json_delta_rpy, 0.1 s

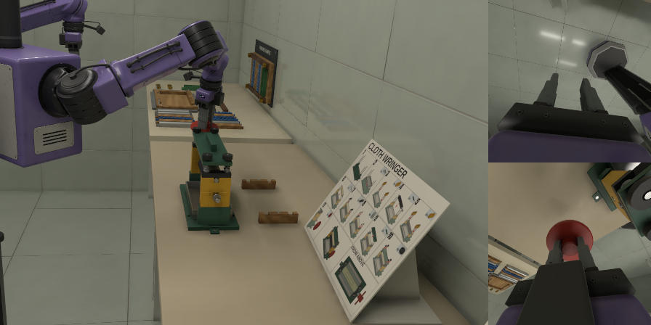R 602 -180 189, 11 17 -98, -97 -19 -14, 31. L 480 300 302, 0 0 -100, -68 -74 0, 43. Base. Camera -672 -1145 605, 80 51 -32, 56 -83 8

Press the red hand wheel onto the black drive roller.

{"right": {"position": {"x": -8.9, "y": -8.6, "z": 20.4}, "rotation": {"roll": 1.9, "pitch": -1.2, "yaw": -0.6}, "grip": 0.00}}
